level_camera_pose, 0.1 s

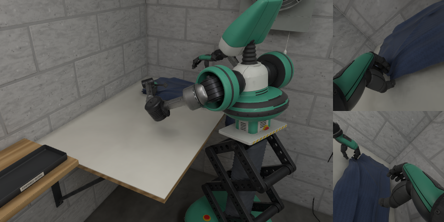R 215 558 1616, -27 94 21, -75 -34 57, 65, tips 15 7 125, 21 87 126, 4 87 126, -12 87 121, -28 89 109. L -72 729 1600, 3 94 33, -9 33 -94, 24, tips 15 -28 125, 21 -66 125, 4 -67 125, -13 -67 122, -28 -68 110. Base. Camera 1563, 1 47 88, 100 -1 0
R554639654473594521425466557065t500500500i500500500m500500500r500500500l500500500 L482682650503594533491533406024t500500500i500500500m500500500r500500500l500500500 B500500500

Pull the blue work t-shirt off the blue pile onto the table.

L482682650503595532491532406014t500494500i500505500m500504500r500505500l500505500
